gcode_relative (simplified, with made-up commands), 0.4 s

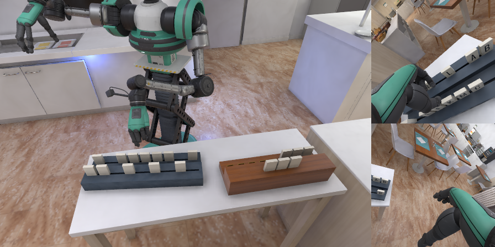R 462 -221 466, 0 0 -100, 100 0 0, 96, tips 15 -12 123, 21 106 124, 4 106 125, -13 107 122, -28 104 102. L 524 180 154, 1 1 -100, -90 -44 -1, 13, tips 15 -27 124, 15 -67 125, 6 -43 74, -10 -41 66, -22 -39 60. Base. Camera 985 608 731, -69 -33 -64, -40 92 -4

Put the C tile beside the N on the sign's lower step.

T2 G91 G1 X29.0 Y-69.6 Z-38.0 A-0.2 B0.6 C-0.9 S13.0
